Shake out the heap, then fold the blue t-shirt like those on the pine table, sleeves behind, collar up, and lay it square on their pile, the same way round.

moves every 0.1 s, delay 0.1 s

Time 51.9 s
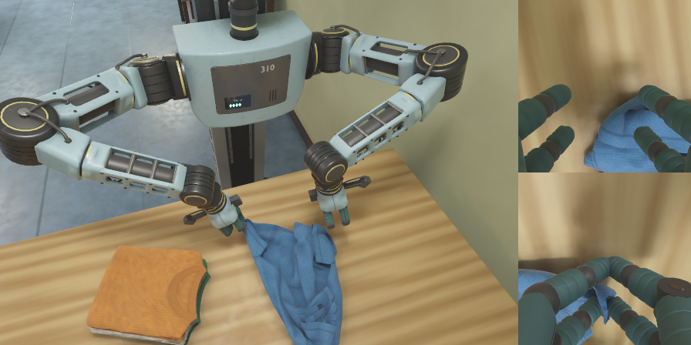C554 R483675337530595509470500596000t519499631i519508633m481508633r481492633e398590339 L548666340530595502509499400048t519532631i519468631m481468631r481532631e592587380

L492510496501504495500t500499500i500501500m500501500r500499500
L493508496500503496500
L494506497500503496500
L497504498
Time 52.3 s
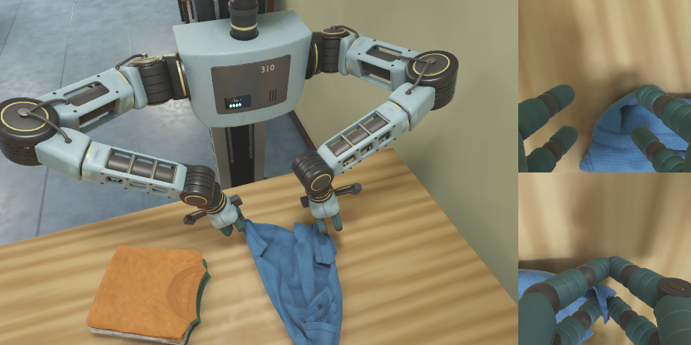C554 R483675337530595509471500596000t519499631i519508633m481508633r481492633e398590339 L545669338536593502505500400045t519531631i519470631m481470631r481530631e586589375

hold
hold
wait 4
R501499502
hold
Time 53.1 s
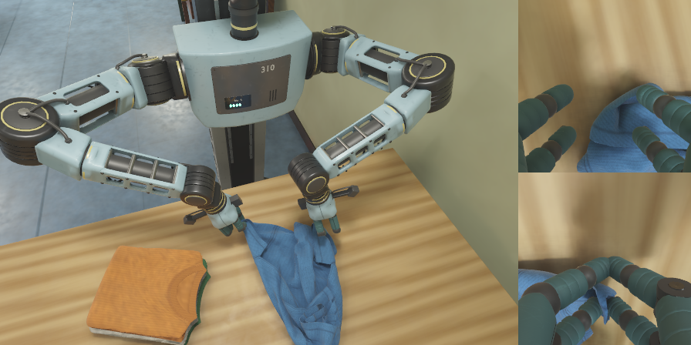C554 R484675337529595509471500596000t519499631i519508633m481508633r481492633e398590339 L545670337538593501504500400046t519531631i519469631m481469631r481531631e584589373

hold
hold
R500500501
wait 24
L501504501
L501508501
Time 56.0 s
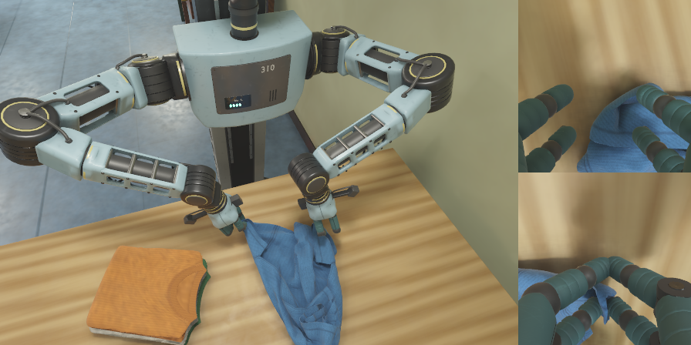C554 R484675337529595509471500596000t519499631i519508633m481508633r481492633e399590338 L545670337538593501504500400046t519531631i519469631m481469631r481531631e584589373

L500512501
L500515500
L500516500
L500517500
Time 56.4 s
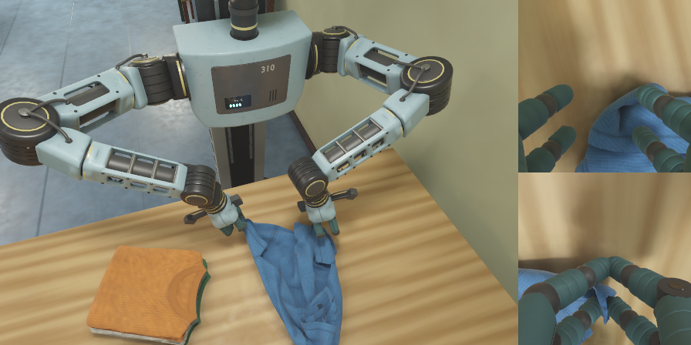C554 R484675337529595509471500596000t519499631i519508633m481508633r481492633e399590338 L545673337538593501504500400046t519531631i519469631m481469631r481531631e584591373

L500515500
L500513501
hold
hold
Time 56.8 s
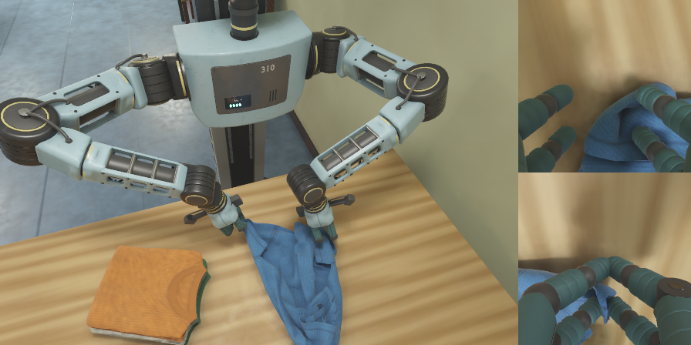C554 R484675337529595509471500596000t519499631i519508633m481508633r481492633e399590338 L545679337538593501504500400046t519531631i519469631m481469631r481531631e583594371

hold
L500500501t500495500i500505500m500505500r500495500
hold
Li500505500m500505500r500495500
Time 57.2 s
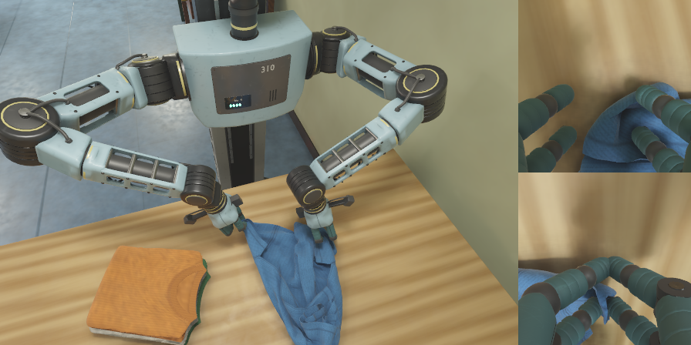C554 R484675337529595509471500596000t519499631i519508633m481508633r481492633e399590338 L545680337538593501504500400042t519529631i519471631m481471631r481529631e583595371

Lt500495500i500505500m500505500r500495500
Li500505500m500505500r500495500
Lt500496500i500505500m500505500r500495500
Lt500496500i500505500m500505500r500495500
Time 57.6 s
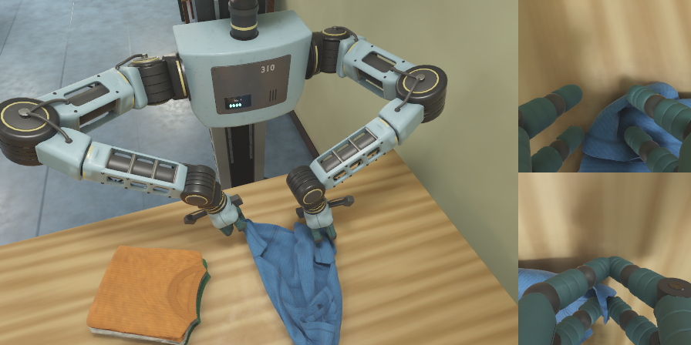C554 R484675337529595509471500596000t519499631i519508633m481508633r481492633e399590338 L545680337538593501504500400031t519523631i519477631m481476631r481523631e583595371

Lt500496500i500505500m500505500r500495500
Lt500496500i500505500m500505500r500495500
Lt500496500i500505500m500505500r500495500
Lt500496500i500505500m500505500r500495500
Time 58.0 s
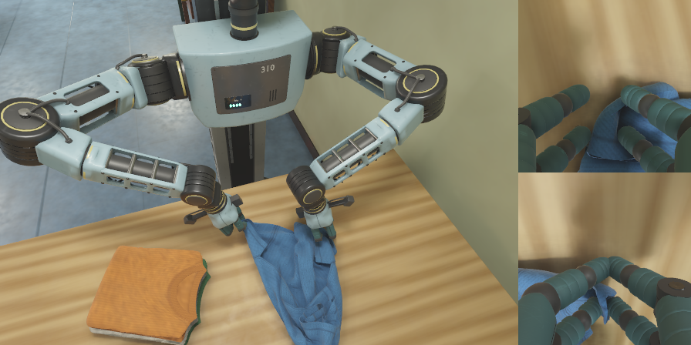C554 R484675337529595509471500596000t519499631i519508633m481508633r481492633e399590338 L545680337538593501504500400021t519519631i519482631m481482631r481518631e583595371

Lt500496500i500505500m500505500r500495500
Lt500496500i500505500m500505500r500495500
Lt500496500i500505500m500505500r500495500
Lt500496500i500505500m500505500r500495500
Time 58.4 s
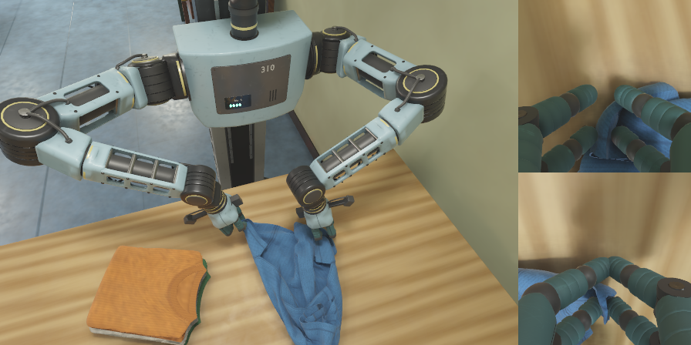C554 R484675337529595509471500596000t519499631i519508633m481508633r481492633e399590338 L545680337538593501504500400012t519515631i519487631m481487631r481513631e583595371

Lt500496500i500505500m500505500r500495500
Lt500496500i500505500m500505500r500495500
Lt500496500i500505500m500505500r500495500
Lt500496500i500505500m500506500r500494500
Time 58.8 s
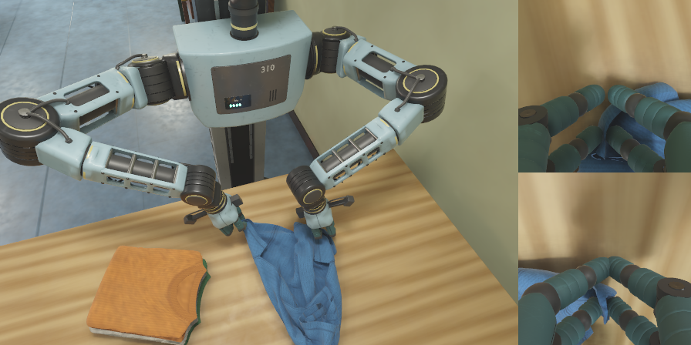C554 R484675337529595509470500596000t519499631i519508633m481508633r481492633e399590338 L545680337538593501504500400000t519509631i519493631m481491632r481508632e583595371

Lt500496500i500505500m500507499r500493499
Lt500495500i500506500m500508499r500492499
Lt500494500m500504498r500496498
Lt500493500
Lt500495498i500509496m500511496r500489496
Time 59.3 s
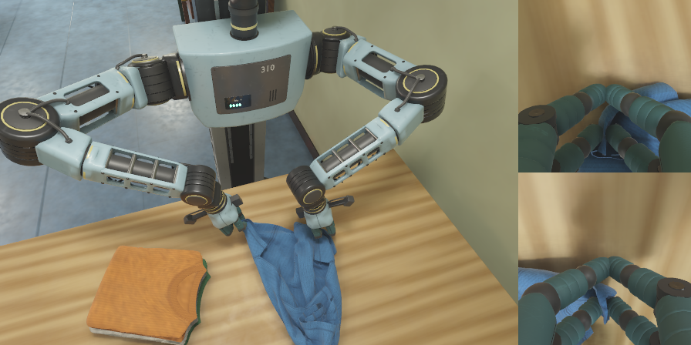C554 R484675337529595509471500596000t519499631i519508633m481508633r481492633e399590338 L545680337538593501504500400000t519507632i519495633m481492634r481508634e583595371

Lt500486492i500523487m500525488r500475488
Lt500477485i500536475m500537476r500463476
Lt500471480i500543464m500545464r500455464
Lm500545463r500455463
Lt500473481
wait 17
R500496499500500499500 L507493504499496504500
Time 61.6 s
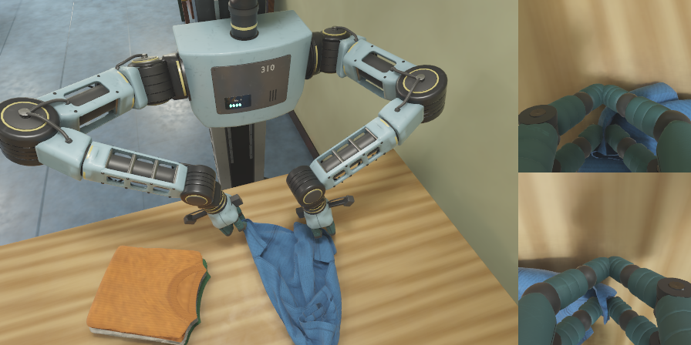C554 R484675337529595509470500596000t519499631i519508633m481508633r481492633e399590338 L545680337538593501504500400000t519504631i519495633m481492633r481507633e583595371

R499493498e493505503 L513487507499493508500
R499491497500500499500e491507504 L518481509498490512500
R499491497500500499500e491507504 L519480511498489512500
R499491496500500498500 L519480510498489512500
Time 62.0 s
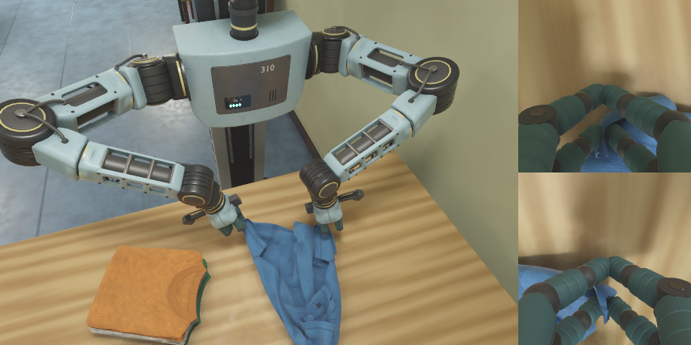C554 R483673336531595509470500596000t519499631i519508633m481508633r481492633e397591339 L548676339529596502512499401000t519504631i519495633m481492633r481507633e589593376

R499491496 L519480510498489512500
R499491496 L518480510498489512500
R499490495500500499500 L518480510498490513500e527496536
R499488494500500498500 L520482510497493513500
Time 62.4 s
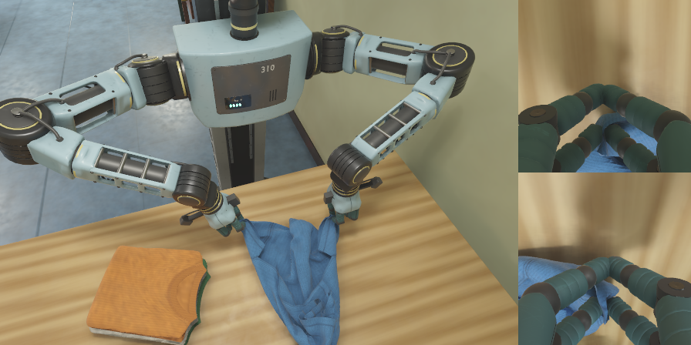C554 R483670334532594509471500596000t519499631i519508633m481508633r481492633e394592341 L554669342514599502525499403000t519504631i519495633m481493633r481507633e600591387

R499486493500500496500 L521484509496496513500
R499484491499500496500 L522485509494499513500
R499483491499500495500 L522485508494500513500
R499483491498499496500 L523485508494501513500
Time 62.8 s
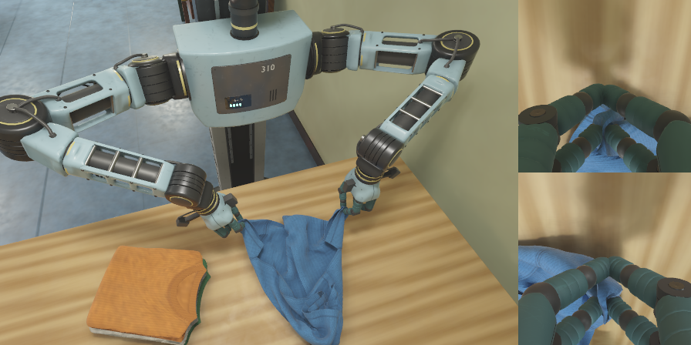C554 R483665331536593509471502596000t519499631i519508633m481508633r481492633e392592343 L561664345498600497529498404000t519504631i519495633m481493633r481507633e609592402

R499484491499500496500 L522485508494501513500
R499484490499500496500 L522485508493501513500
R499484490499500495500 L522485508493501513500
R499483490498500495500 L522485507493501513500
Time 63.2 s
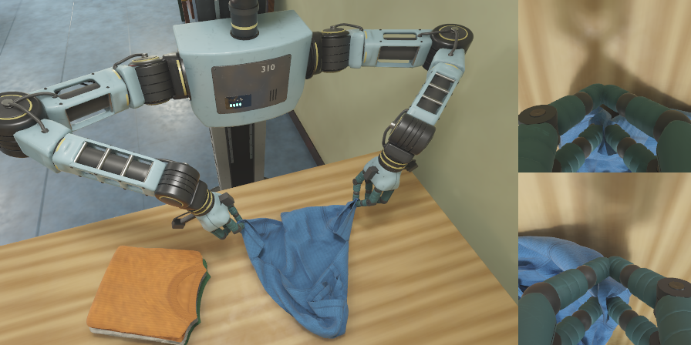C554 R483660328540591508471505595000t519499631i519508633m481508633r481492633e389592345 L569659347482598489529495404000t519504631i519495633m481493633r481507633e615596417

R499483491498500495500 L522486508494501513500
R499483491499500496500 L522486508494500513500
R498483491499499496500 L521485507494500512500
R498479491497499495500 L517480503493501509500
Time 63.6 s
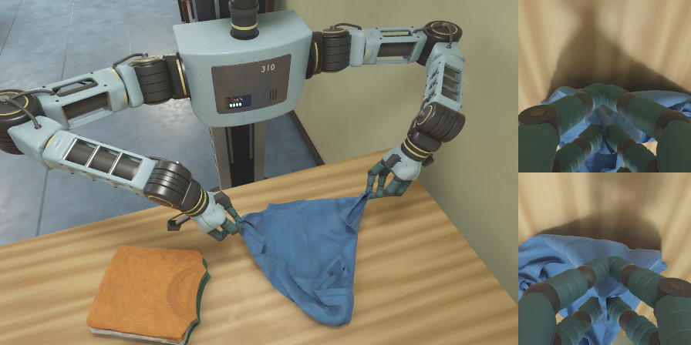C554 R483654324545589507471508595000t519499631i519508633m481508633r481492633e387593347 L576654349467593482529492405000t519504631i519495633m481493633r481507633e616600431

R499474491495499494500 L511474499492502506500
R499470492495499494500 L507470496492502504500
R499468492494499494500 L505469496492502502500
R499468492494498494500 L506468495492502502500
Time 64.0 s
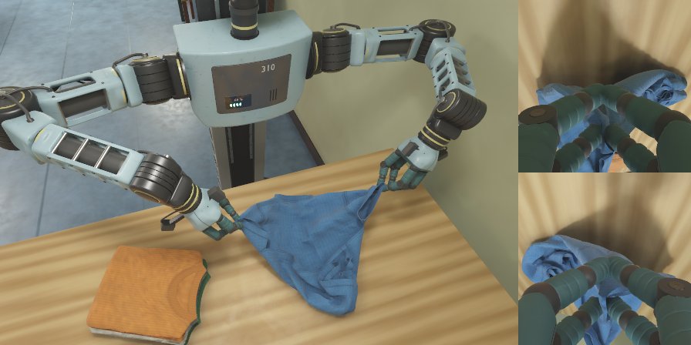C554 R483645321551586503470514594000t519499631i519508633m481508633r481492633e385593349 L580645348460588475528486405000t519504631i519495633m481493633r481507633e616602437

R499468492494498494500 L506468495492502502500
R499468491494498494500 L506468495492502503500
R499468491494499494500e496495506 L505468495491501503500
R498468491494499494500e496496506 L506468495491501502500
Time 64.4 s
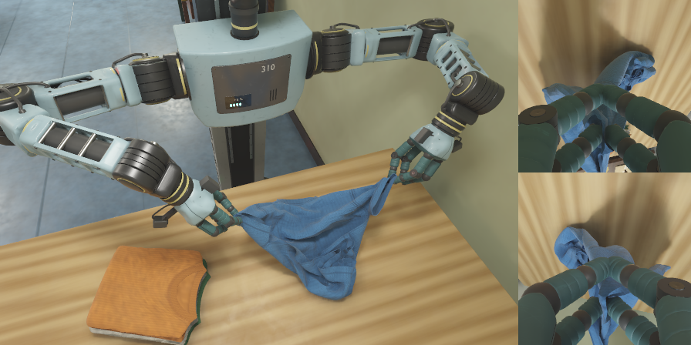C554 R483634317557582498469523592000t519499631i519508633m481508633r481492633e383592352 L582634346457584468527478406000t519504631i519495633m481493633r481507633e616601439

R499468492494499494500e497496505 L506468495491501502500
R499469492494499494500e498497504 L506468495492502502500
R499469492494498494500e498498503 L505468495492502503500
R499468492494498494500e498497503 L505469495492502502500
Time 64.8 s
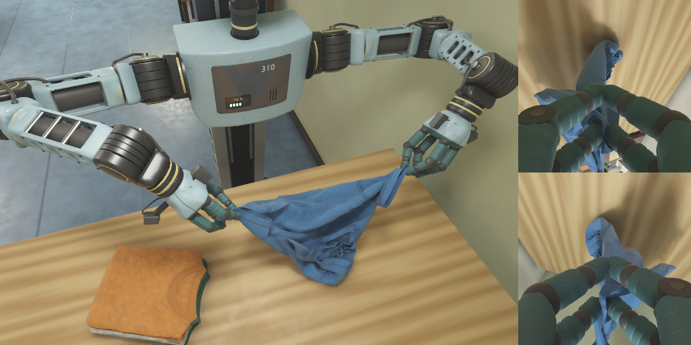C554 R483623314562578493470531590000t519499631i519508633m481508633r481492633e381591354 L584623344455580460526469409000t519504631i519495633m481493633r481507633e615601440

R499468492495498493500e499498502 L505468495491502502500
R499468492494499493500e499496503 L505468496491502502500
R499468492494499493500 L506468495491502503500
R499468492494499494500 L506468495491502503500
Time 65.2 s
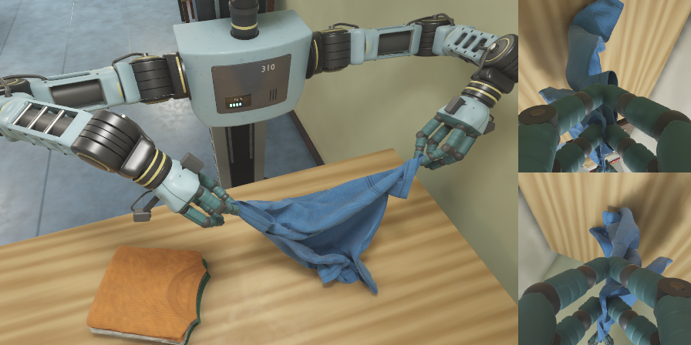C554 R483613311568573490471539587000t519499631i519508633m481508633r481492633e381590355 L586612342452574453525461411000t519504631i519495633m481493633r481507633e616599439

R499468492494499494500 L506469495492501503500
R499469491494498494500 L506469495492501502500
R499468492494498494500 L505468495492501502500
R498469492494498494500 L505468495491502502500
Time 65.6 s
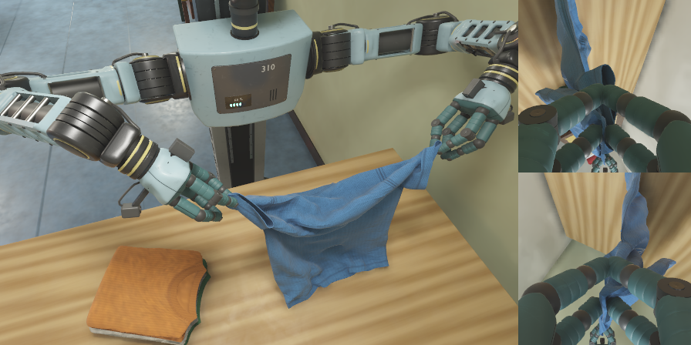C554 R483603308572568487472546584000t519499631i519508633m481508633r481492633e381589355 L588603340449569448525454415000t519504631i519495633m481493633r481507633e616598438

R499468492494499494500 L506468495491502502500
R499468492494499494500 L506468496491502503500
R499470492494499494500 L505470496492501502500
R499479495 L503479497494501502500
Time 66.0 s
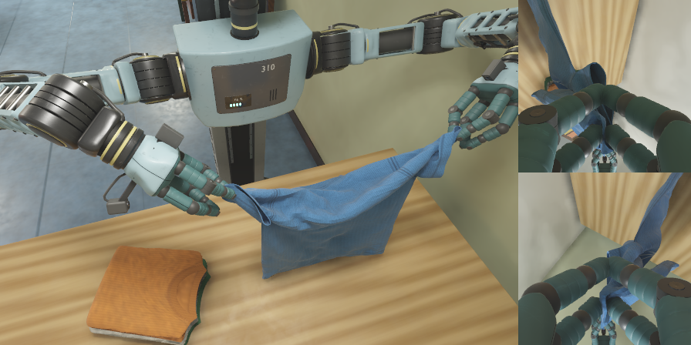C554 R483591304578561483474555580000t519499631i519508633m481508633r481492633e382587355 L591591338445561442524445420000t519504631i519495633m481493633r481507633e616596436

hold
R499496500
R499499501500500499500
hold
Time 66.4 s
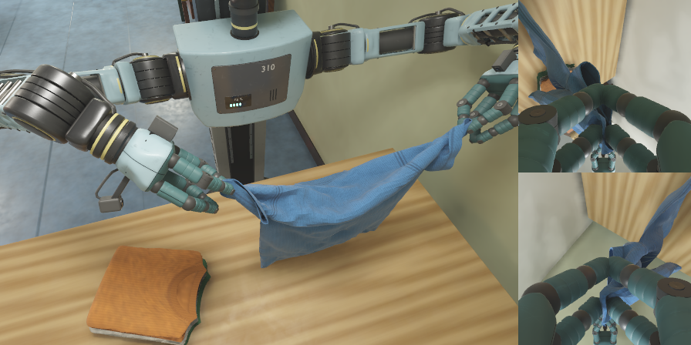C554 R482587303579558482476557578000t519499631i519508633m481508633r481492633e382586354 L591587337444558440524443422000t519504631i519495633m481493633r481507633e616595435

hold
hold
hold
L498499501
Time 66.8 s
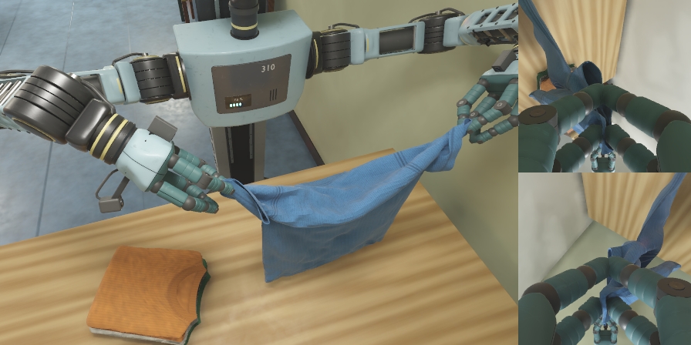C554 R482587303580558482476557578000t519499631i519508633m481508633r481492633e382587354 L591587337444558440524443422000t519504631i519495633m481493633r481507633e616595435

R498499501
hold
hold
hold
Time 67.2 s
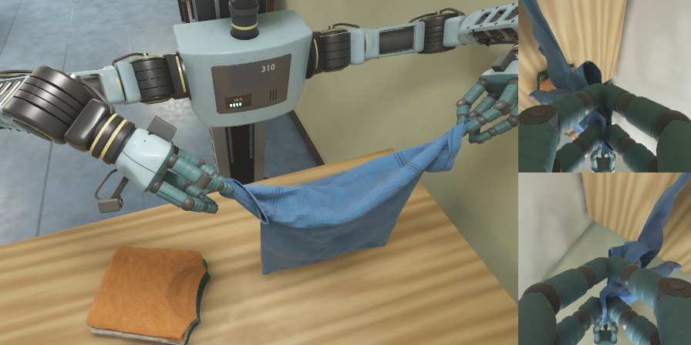C554 R482587303580558482476557578000t519499631i519508633m481508633r481492633e382587354 L591587337444558440524443422000t519504631i519495633m481493633r481507633e616595435

hold
hold
hold
hold
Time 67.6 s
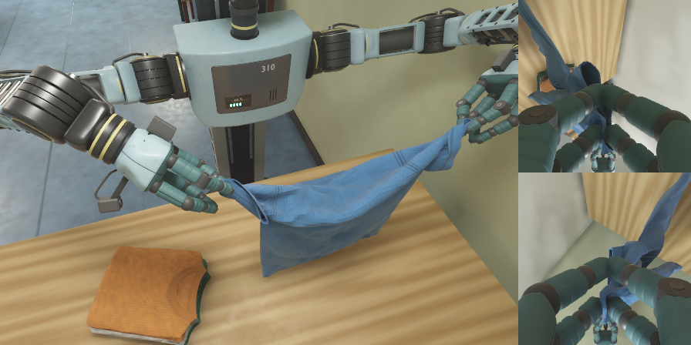C554 R482587303580558482476557578000t519499631i519508633m481508633r481492633e382587354 L591587337444558440524443422000t519504631i519495633m481493633r481507633e616595435

hold
hold
hold
hold
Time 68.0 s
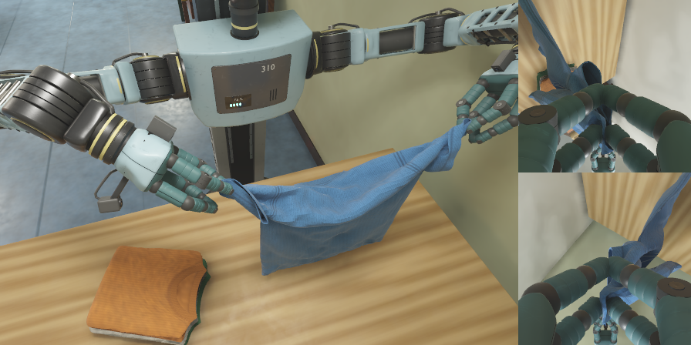C554 R482587303580558482476557578000t519499631i519508633m481508633r481492633e382587354 L591587337444558440524443422000t519504631i519495633m481493633r481507633e616595435

hold
hold
hold
hold
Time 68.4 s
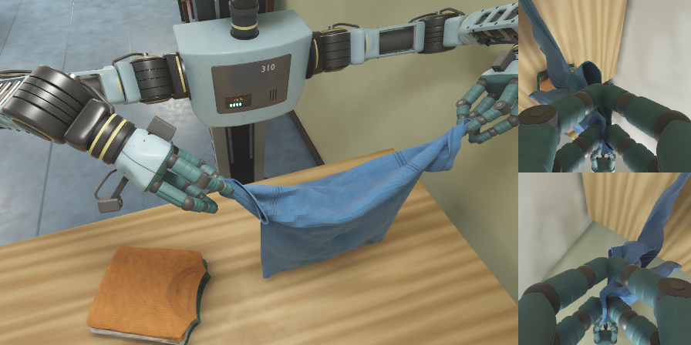C554 R482587303580558482476557578000t519499631i519508633m481508633r481492633e382587354 L591587337444558440524443422000t519504631i519495633m481493633r481507633e616595435

hold
hold
hold
hold
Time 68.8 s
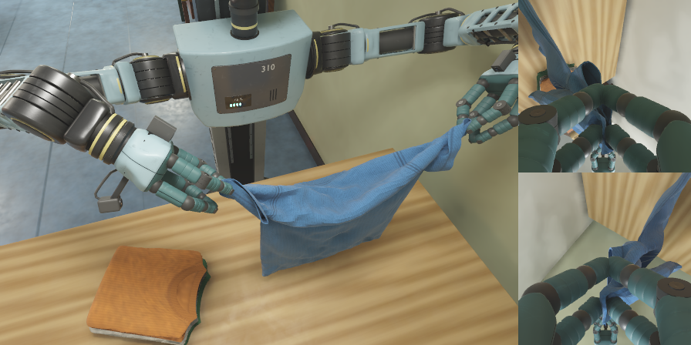C554 R482587303580558482476557578000t519499631i519508633m481508633r481492633e382587354 L591587337444558440524443422000t519504631i519495633m481493633r481507633e616595435

hold
hold
hold
hold
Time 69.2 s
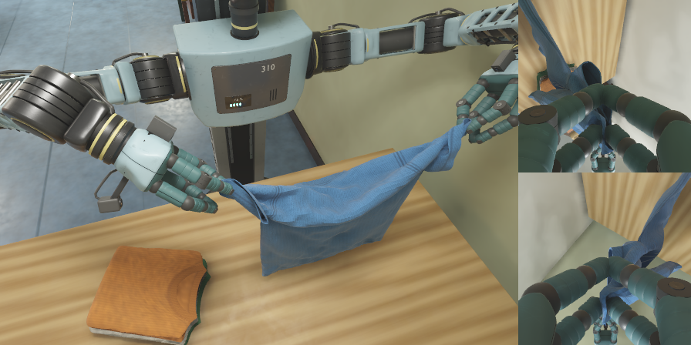C554 R482587303580558482476557578000t519499631i519508633m481508633r481492633e382587354 L591587337444558440524443422000t519504631i519495633m481493633r481507633e616595435

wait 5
R498499497 L500499498e499494499
R497498492 L501498494e499492496
R495497488 L502496490e499491492
R494496485 L503496488e499492489
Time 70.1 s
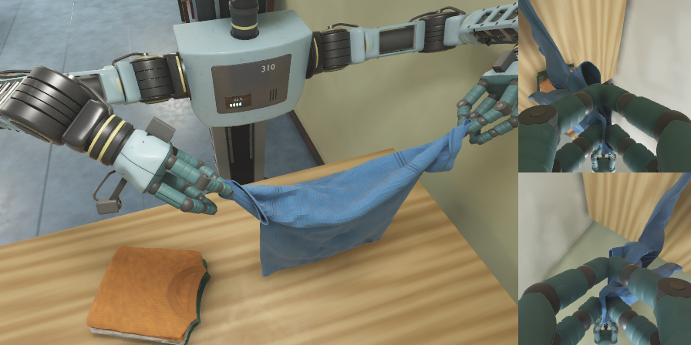C554 R482587302580558482476557578000t519499631i519508633m481508633r481492633e382587354 L591587336444558440524443422000t519504631i519495633m481493633r481507633e615594434

R493496483 L504495486e499492486
R493495481 L504494485e499493484
R493495481 L504494484
R493495481 L504495484
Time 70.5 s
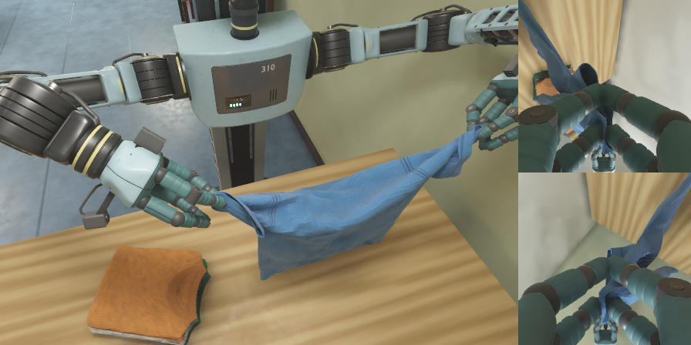C554 R480585296580558483476557578000t519499631i519508633m481508633r481492633e384586352 L593585331444558441524443422000t519504631i519495633m481493633r481507633e615591430

R493495481 L504495485
R493495483 L503495486
R493495485 L502495488
R494499490 L501499492
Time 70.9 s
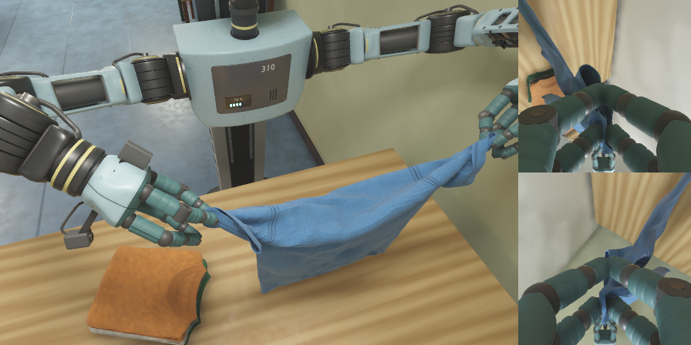C554 R478584289580558483476557578000t519499631i519508633m481508633r481492633e387585350 L594584325444558441524443422000t519504631i519495633m481493633r481507633e614589425

R493514504 L498515506
R493525515 L496525516
R499499499e502496500 L501498500
R506468480 L506467480
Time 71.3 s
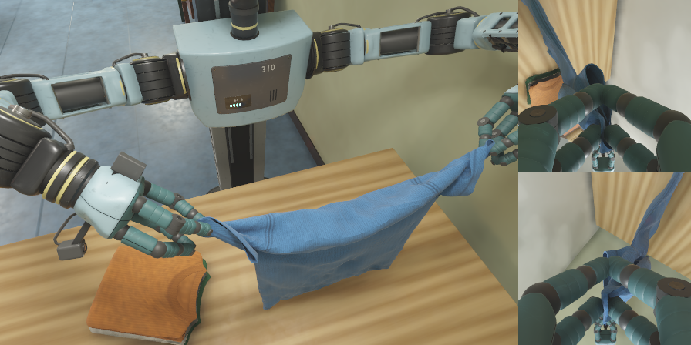C554 R476588288580558482476557578000t519499631i519508633m481508633r481492633e385587351 L594588325444558440524443422000t519504631i519495633m481493633r481507633e615590426

R503485490 L502485489
R496521512 L495521511
R497510508 L497510508e503506510
R503472489 L503473490e492482477
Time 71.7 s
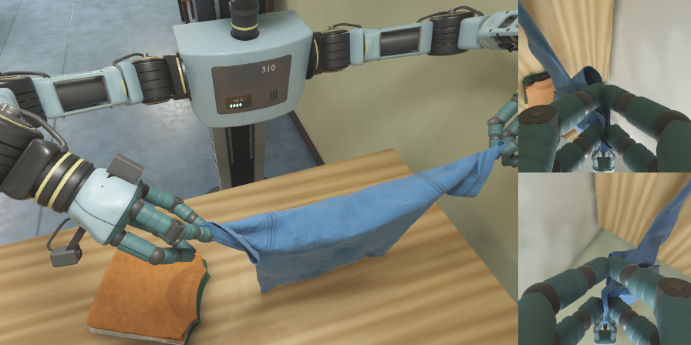C554 R477586285579558483476557579000t519499631i519508633m481508633r481492633e387584350 L595586322444558441524443421000t519504631i519495633m481493633r481507633e614589423

R505469486 L504470486e492480473
R502496496 L500496495e498495495
R498513507 L497512506
L496508511
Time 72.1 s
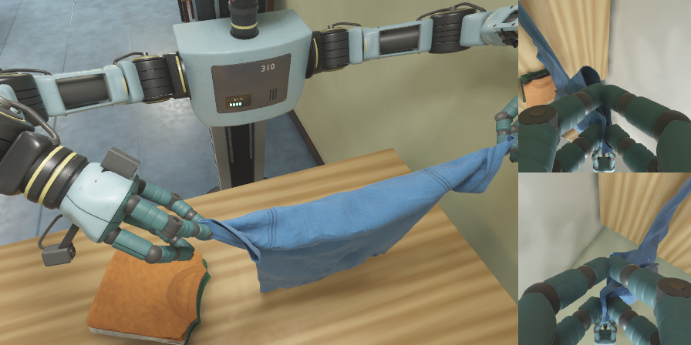C554 R477581283580558483476557578000t519499631i519508633m481508633r481492633e390582348 L596581320444558441524443422000t519504631i519495633m481493633r481507633e613586419

hold
hold
hold
hold
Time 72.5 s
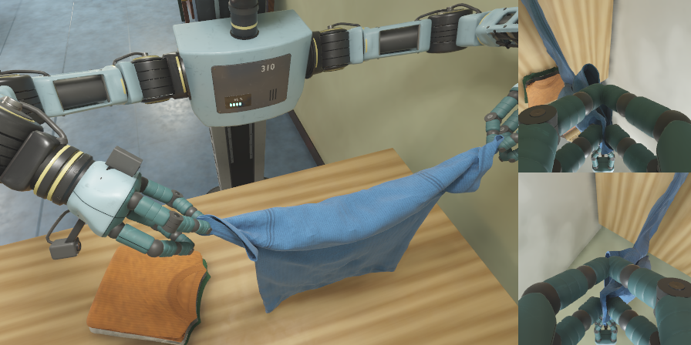C554 R476583286580558482476558578000t519499631i519508633m481508633r481492633e388584349 L595583323445558440524442422000t519504631i519495633m481493633r481507633e614587422

hold
hold
hold
hold
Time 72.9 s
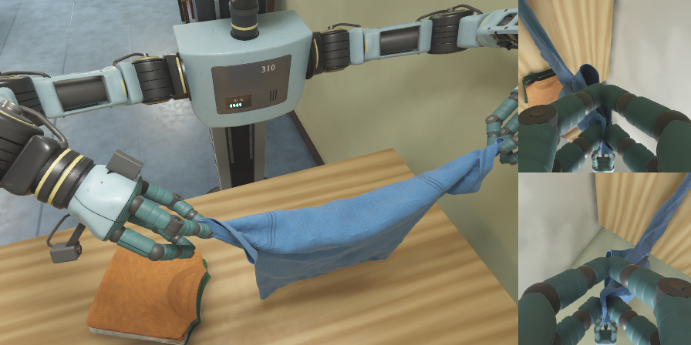C554 R477583286580558482476557578000t519499631i519508633m481508633r481492633e388584349 L595583322444558440524443422000t519504631i519495633m481493633r481507633e614587422

hold
hold
hold
hold
